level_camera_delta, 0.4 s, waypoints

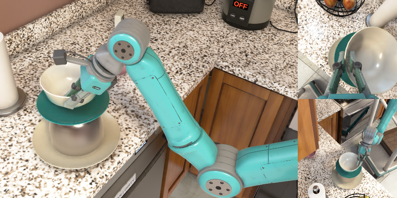R -155 556 615, -59 80 10, -16 -24 96, 8. Camera 1654, 4 66 75, 100 -6 0

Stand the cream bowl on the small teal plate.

R500511500501502499492
